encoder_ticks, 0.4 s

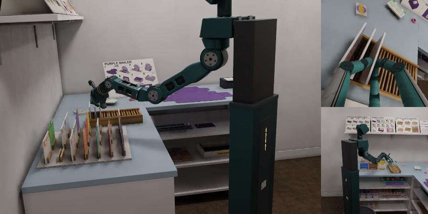R joints -16 52 55 -7 -49 128, 787 102 119, 58 -46 -68, -62 -78 0, 4, tips 0 -15 153, 7 4 152, -8 4 151. Torso joints 579. Base. Camera -753 1302 603, 64 -72 -26, -75 -66 -4
1865,2639,2677,1971,1495,3507,4,0,-15,153,7,4,152,-8,4,151,579,0,0,2048

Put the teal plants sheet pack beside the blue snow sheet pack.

1865,2645,2694,1972,1473,3504,26,0,-25,152,22,13,151,-21,12,151,579,0,0,2048
